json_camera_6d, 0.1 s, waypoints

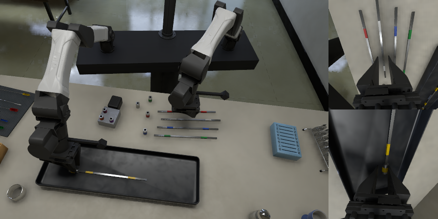R -299 193 721, -17 78 60, -7 60 -80, 26. L 115 14 841, -7 57 82, 2 82 -57, 25. Camera 747, 7 -57 -82
{"right": {"position": [-0.299, 0.193, 0.721], "rotation": [0.982, 0.182, 0.050, -0.071, 0.600, -0.797], "gripper": 0.026}, "left": {"position": [0.115, 0.014, 0.841], "rotation": [0.997, 0.023, 0.071, 0.022, 0.819, -0.574], "gripper": 0.025}}

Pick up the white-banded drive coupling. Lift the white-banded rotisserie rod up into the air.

{"right": {"position": [-0.277, 0.164, 0.710], "rotation": [0.989, 0.101, 0.104, 0.016, 0.638, -0.770], "gripper": 0.030}, "left": {"position": [0.115, 0.014, 0.841], "rotation": [0.997, 0.023, 0.073, 0.023, 0.818, -0.575], "gripper": 0.025}}
